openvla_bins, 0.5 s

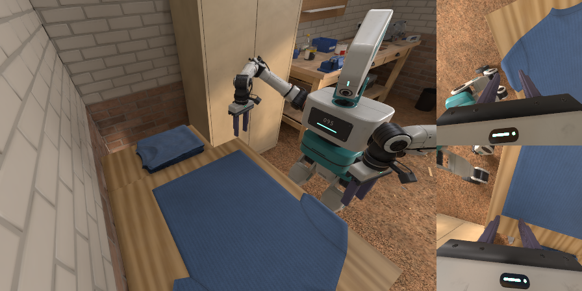R 116 -73 1001, 5 78 63, -75 45 -49, 53. L 460 180 664, 5 78 63, -94 25 -23, 54. Base. Camera 743, -5 -78 -63

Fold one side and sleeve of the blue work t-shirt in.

119 135 147 129 152 147 99 122 147 131 126 98 104 99 128 128 128
